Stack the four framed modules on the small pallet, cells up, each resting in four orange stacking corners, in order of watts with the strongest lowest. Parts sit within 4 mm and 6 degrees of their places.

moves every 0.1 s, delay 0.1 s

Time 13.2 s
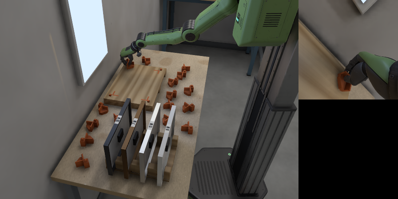C540 R471723612505596526402499522002t515539624i524556626m506556625r490543555e559652577

R500503501
R500502501
Rt503515494i498491496m500492496
Rt503517494i498490496m500491496
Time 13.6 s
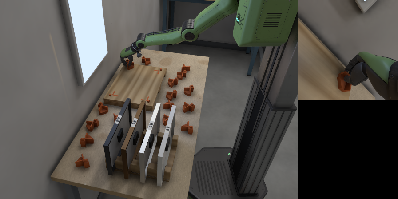C540 R470723612505596526402499522002t515539624i524556626m506556625r490543555e558651577

Rt503519493m499490495
Rt502515495i498493497m499493497
Rt501505498i499498499m500498499
R500500501t500499500i500501500m500501500
Rt500498500i500502500m500502500
R500498500t500497500i500503500m500503500
R500493500t500496500i500504500m500504500
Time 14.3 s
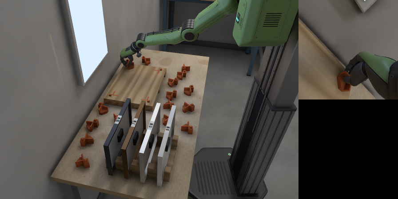C540 R470723612505596526402499522006t515536624i524558625m506557625r490543555e558651577

R501486500500501501500t500491500i500508500m500509500r500498504
R506479503500504501500r500497506
R514477507499508500500t500495500m500505500r500498508
R529483513496515502500
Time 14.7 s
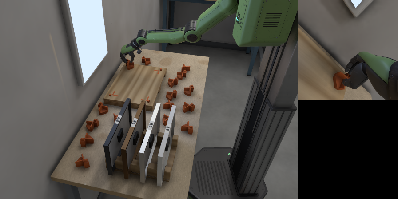C540 R471718613505596526403498525021t515529624i524565625m506565625r490541559e562654579

R544492518494522504500r500500504
R550496520493525504500
R549498520494524504500r500500502
R543501518496521504500
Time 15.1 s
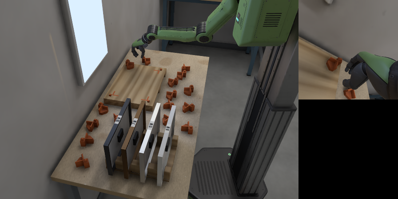C540 R491713620506599515417497556024t515527624i524566625m507566625r490540565e579659587

R536503516497518503500
R526505512498513501500
R517506508499509500500
R509505504
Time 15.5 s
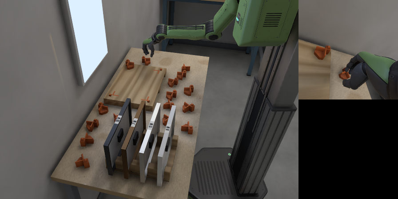C540 R505714626505599510433496574024t515527624i524566625m507566625r490540566e592659594

R503502501500501500500
R500500500
hold
hold
B500500505
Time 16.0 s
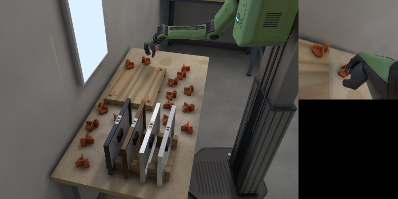C540 R506715627506599509435497576024t515527624i524566625m507566625r490540566e594659595

B501500514
B502500525
B503500535
R498500499 B504500544
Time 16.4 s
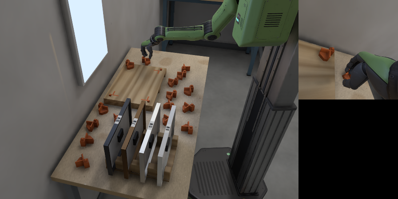C540 R500715621505599509431497572024t515527624i524566625m507566625r490540566e590659594

B505500552
B505500559
R500499499 B505500565
B506500571
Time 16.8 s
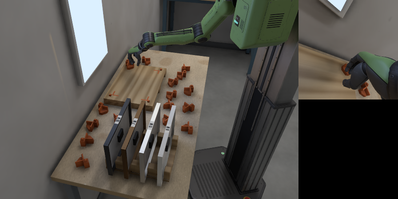C540 R483715601504599510421497562024t515527624i524566625m507566625r490540566e575659587

R500500499 B506500575
B506500578
R500500499 B507501579
B507501579
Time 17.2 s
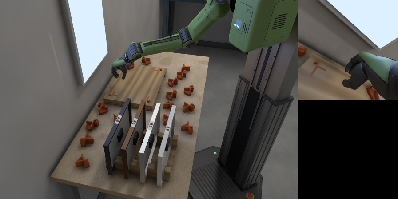C540 R460715561501599510408497539024t515527624i524566625m507566625r490540566e555659572

B506500578
B506500576
B506500572
B506500567
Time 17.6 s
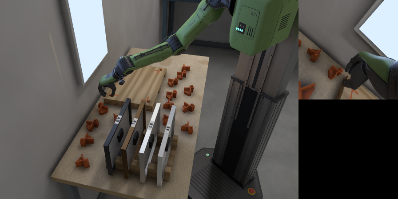C540 R449715520499599510401497517024t515527624i524566625m507566625r490540566e539659553

B505500560
B505500553
B504500545
B503500536
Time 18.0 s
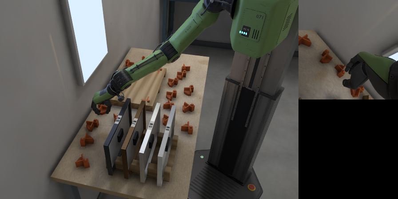C540 R447715488497599510400497499024t515527624i524566625m507566625r490540566e529659536

R500500501 B502500526
B502500516
R500500502
hold
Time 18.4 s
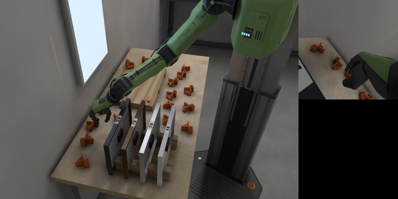C540 R448715476496599510400497492024t515527624i524566625m507566625r490540566e526659527

hold
hold
hold
hold
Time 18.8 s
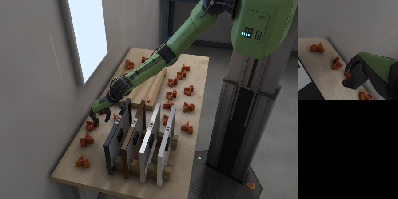C540 R448715477496599510400497492024t515527624i524566625m507566625r490540566e526659528

R494499504499503500500
R486500510498507501500
R479504516497511501500
R475508520497513501500
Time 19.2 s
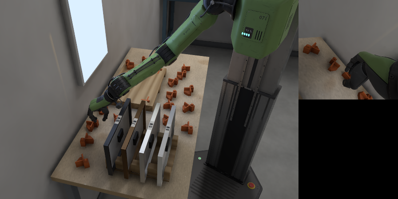C540 R444715479496600508400496500024t515527624i524566625m507566625r490540566e524658527

R474510524497514501500
R476509524496513501500
R481508520497510501500
R487507515498507501500
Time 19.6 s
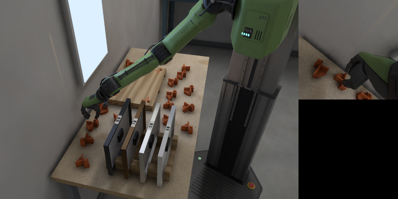C540 R433720489496600504402495520024t515527624i524566625m507566625r490540566e519655525

R494504508
R498501502499501500500
hold
R500499500500500500500
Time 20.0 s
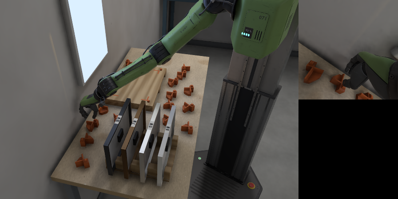C540 R431722491496600502403495525024t515527624i524566625m507566625r490540566e518654523

hold
hold
R501506495499499499500
R502512490498498499500
R502518491498497498500
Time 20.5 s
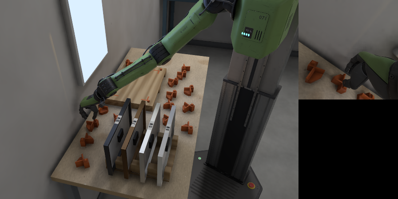C540 R431723490497600501403497524024t515527624i524566625m507566625r490540566e517654522

R501521494498498498500
R500519497498499499500
R500513499498499499500
R500507501
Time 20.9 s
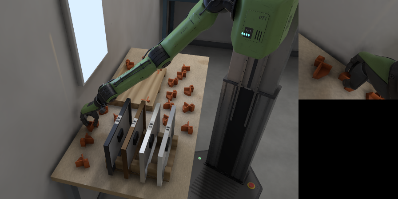C540 R431732488499600498402500521024t515527624i524566625m507566625r490540566e517654515

hold
hold
hold
hold
R500500501499502499500t500504500i500496500m500495500
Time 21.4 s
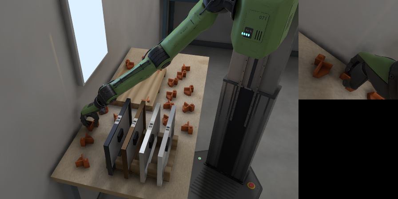C540 R431733488499600498402500521024t515527624i524566625m507566625r490540566e516654514

R500501501499504499500t500505500
R500501501499503499500t500505500i500495500m500495500
R500501500t500504500i500495500m500494500
R500501500t500504500i500495500m500495500
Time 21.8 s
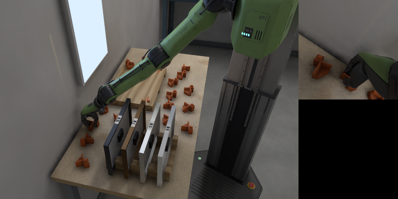C540 R431733488500600497403501524016t515531624i524563625m507562625r490540566e516653513

R500501500t500504500i500495500m500494500
R500501500t500504500i500495500m500494500
R500501500t500504500i500495500m500494500
R501502500t499500500m500500499
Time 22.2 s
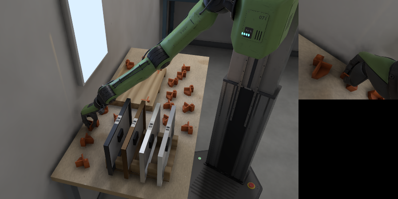C540 R431734488500600496403501524005t515535625i524556626m507555626r490540566e516653512

Rt501509497i499497499m499497498r500500499
Rt502517494i498494497m499494496r500500497
R501499500t502522491i498492496m499490495
R500494500r500500497
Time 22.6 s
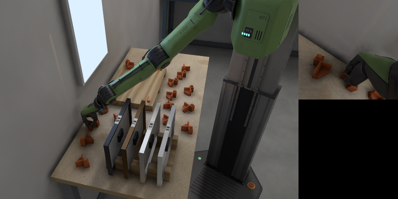C540 R431734488500600496403501524003t515536624i523555626m506554625r490540565e516653512

R500488501501501501500t502520492i498491496r500500497
R501481502501500502500t502519493i498490496m499490495
R504476505502500504500r500500497
R511475513501498506500
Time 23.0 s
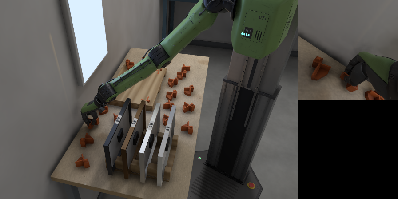C540 R431729488499600498403499525002t515538624i523555625m506554625r490540561e517654517

R520478521500496508500r500501497
R527478530500494509500
R530475536499493509500
R530474537499492507500r500501498
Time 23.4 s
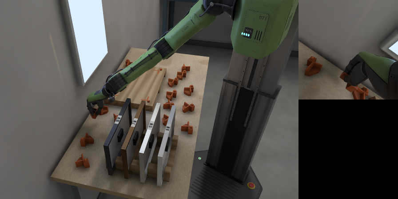C540 R439718498487599499403487520002t515537624i524555625m506554625r490541558e524653541

R529474536499492505500
R527478530500492501500
R525482524500491498500
R525489518501493495500
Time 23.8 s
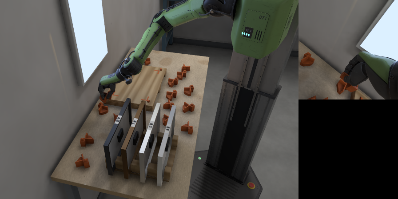C540 R451706513480598496402480508002t515537624i524555625m506554625r490542556e522630568

R526497513502495493500
R527504512502496491500
R527508513503497491500
R526512515504497491500
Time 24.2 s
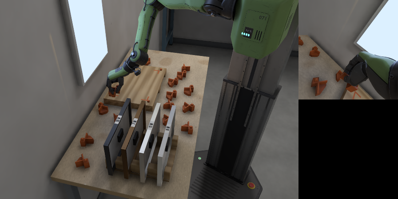C540 R462704519489599496401489499002t515537624i524555625m506554625r490542556e511606569

R524513518504498492500
R519512517503499494500
R513509514503499496500
R507505509
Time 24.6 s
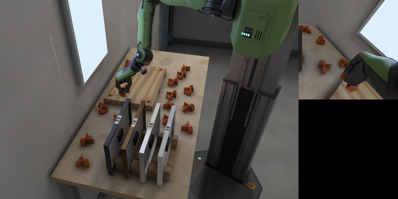C540 R472710525500600501400500495002t515537624i524555625m506554625r490542556e508601567

hold
hold
hold
hold
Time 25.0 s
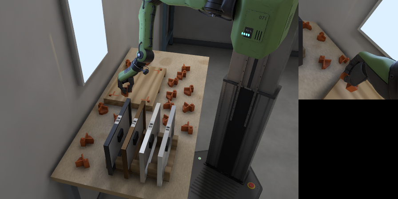C540 R474711528502600502400502495002t515537624i524555625m506554625r490542556e509601568

B494500493
B482500478
R501499503 B469501460
B459502445
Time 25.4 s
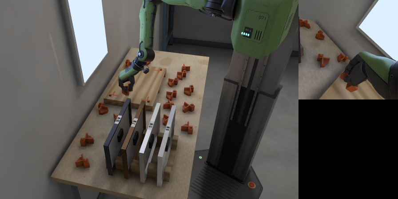C540 R476711533502600503400502497002t515537624i524555625m506554625r490542556e512601573

R504499505 B452503437
B449503434
B449503435
R500499498 B454503442
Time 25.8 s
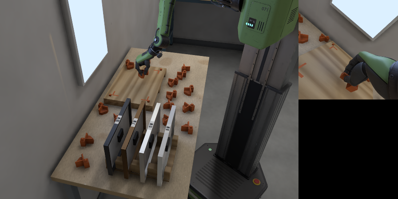C540 R499711575503600502401502516002t515537624i524555625m506554625r490542556e540601606

B462502452
B473501467
B486501483
R497500496
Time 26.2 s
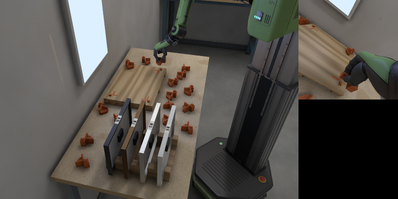C540 R523711605502600501405502530002t515537624i524555625m506554625r490542556e568601629

R496500496
hold
hold
Rt501519493i498490496m500491496r500501500
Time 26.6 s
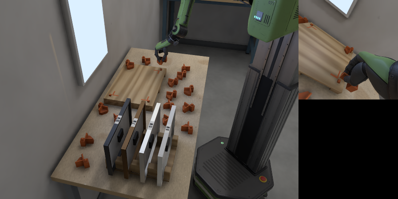C540 R523711605503600502405502531002t515537624i524555625m506554625r490542556e570601630

hold
hold
R499500498
R497499496500498501500
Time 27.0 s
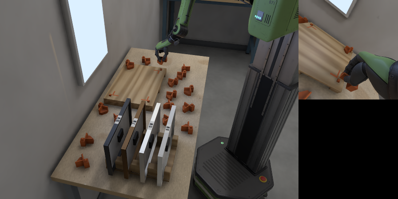C540 R523711606503600502405502531002t515537624i524554625m507554626r490543556e570601630

R494498492499496502500
R491497488499494502500
R489497485499493503500
R490499486499494503500
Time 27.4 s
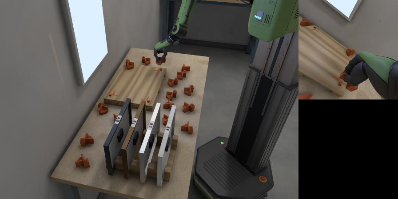C540 R521711602501600501403500526002t515537624i524554625m507554626r490543556e572604631

R493501490499496502500
R497502495499498501500
hold
hold
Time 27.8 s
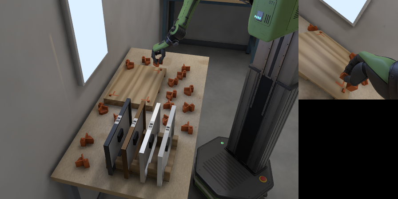C540 R518711598498600500402498520002t515537624i524554625m507554626r490543556e577610632

R499500499500500500500
hold
hold
hold
hold
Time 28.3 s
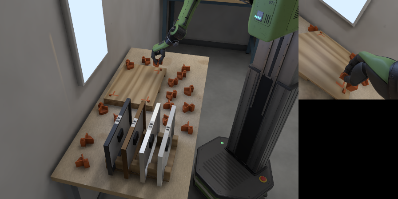C540 R517711598497600499402497519002t515537624i524554625m507554626r490543556e578610632

R500503502501502501500
R500507504502504502500
R501513503502504502500
R501518502502503501500
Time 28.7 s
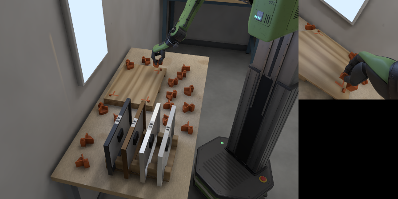C540 R517713599496600501403495523002t515537624i524554625m507554626r490543556e581615632

R500518499t502519492i497490496m498489495
R500515498
R499511499
R500508500500500500500
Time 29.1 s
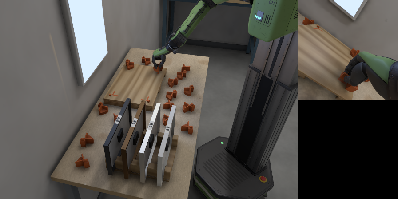C540 R518720599496600503403495525002t515537624i523554625m506554626r490543556e591628629

R500507500
R501507500
hold
hold
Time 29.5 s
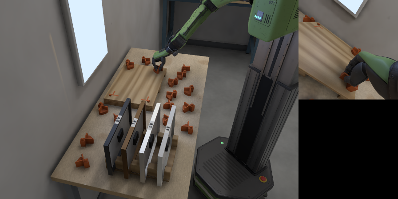C540 R518724599496600503403496525002t515537624i523554625m506554626r490543556e593633627

R501500500500500500500t502515495i499493497m500493496
R501499500t501505499i500498499m500497499
Rt500499500i500501500m500501500
R500497500t500498500i499502500m499502500
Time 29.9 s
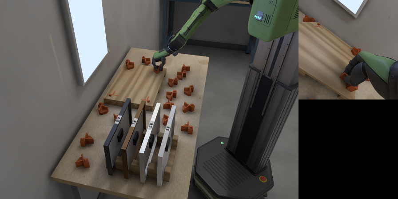C540 R518723599496600503403496524003t515536624i524555625m507554626r490543556e593633627

R500490500t500497500i500503500m499503500
R500482501500501501500t500496500i500504500m500504500
R504478503500505500500t500492499i500509500m500510499r500498504
R509479505500509500500t500494500i500508500r500499505
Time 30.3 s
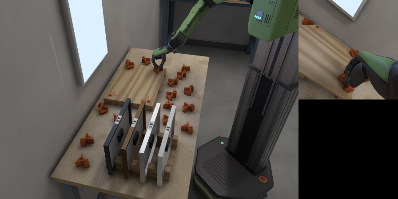C540 R518718600495600503404495526011t515532624i523559625m506559626r490543556e590627630

R518484508499517501500r500499505
R528489510498525502500r500499505
R536495514498529503500r500499505
R540501517498531503500r500499504
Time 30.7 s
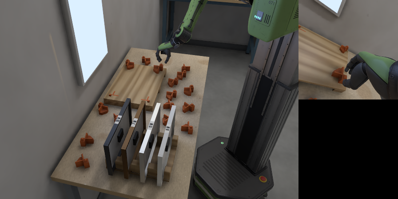C540 R527711603494600502416494553024t515527624i523566625m506566625r490541563e585616633

R544508520496531503500
R547513521495530503500
R549514521495530503500
R549513519496529503500
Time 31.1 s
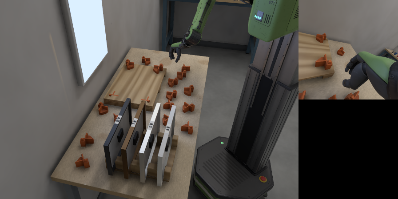C540 R546715612489599499449495586024t515527624i523566625m506566625r490540566e594618634

R545510516497526503500
R538508513498522503500
R528509509499516502500
R519510505499512501500
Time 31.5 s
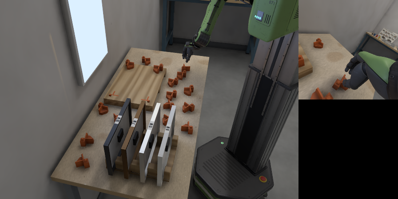C540 R564719619483599500484497599024t515527624i523566625m506566625r490540566e607621635

R510507502
R503503500500502500500
hold
hold
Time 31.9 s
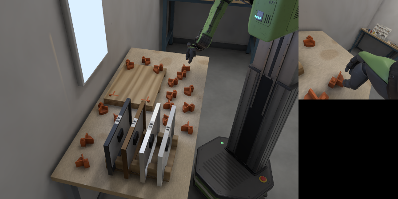C540 R567722620483598501492498600024t515527624i523566625m506566625r490540566e612624633

hold
R500510498500499497500
R499520497500499495500
R499524497499500496500
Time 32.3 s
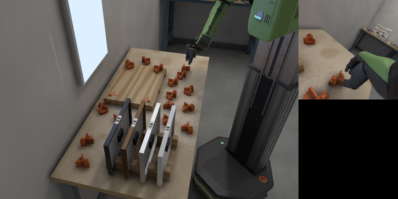C540 R567725619485599501491498600024t515527624i523566625m506566625r490540566e614626632

R500524499498501497500
R500516500
hold
R500501500
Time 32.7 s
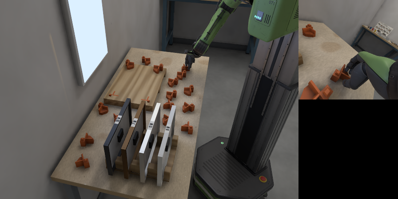C540 R567733619489599499492500600024t515527624i523566625m506566625r490540566e617635627

hold
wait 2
R501500500t500505500i500496500m500496500
R502501500500501500500
R502501500t500505500i500496500m500496500
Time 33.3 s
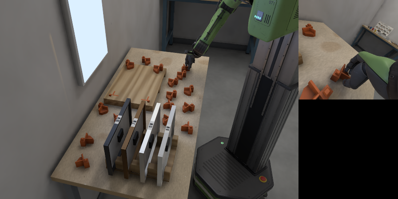C540 R568733619489599499492500600020t515529624i523564625m506564625r490540566e617635627

R501501500t500505500i500496500m500496500
R500501500t500504500i500496500m500496500
R500501500t500504500i500496500m500496500
R500501500t500505500i500496500m500495500
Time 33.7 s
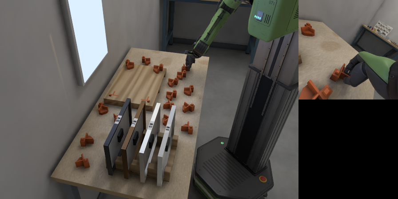C540 R568734619489599499493500600010t515534624i524559625m506560625r490540566e618636626

R500502500t500505500i500496500m500495500
Rt500500499i500495500m500498500
R500502499500500500500t500504499i500499500
R500501500t501513496i499496498m500497498r500500498
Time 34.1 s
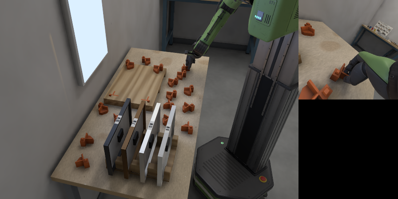C540 R568734619489599499493500600004t515536625i524555626m506556625r490540566e618636626

R500498500t502520493i498493497m500494497r500500497
R500491500501500501500t502521491i498491496m500492496
R499482500502499502500t502520492i498490496m499491496r500500497
R490473503504494502500r500500497
